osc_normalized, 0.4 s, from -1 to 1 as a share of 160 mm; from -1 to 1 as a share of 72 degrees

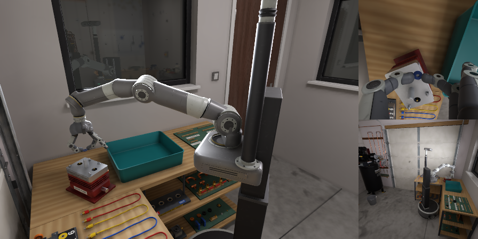R 788 169 193, 0 0 -100, -50 -86 0, 15, tips 0 -21 158, 30 112 168, 0 17 160, -30 106 171. Base. Camera -89 884 753, 37 -86 -35, -92 -40 0

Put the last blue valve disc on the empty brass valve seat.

[-0.044, 0.221, -0.033, -0.003, 0.000, 0.341, 1.00, 0.000, 0.000, 0.000, 0.000, 0.000, 0.000, 0.000, 0.000, 0.000, 0.000, 0.000, 0.000, 0.000, 0.000, 0.000]
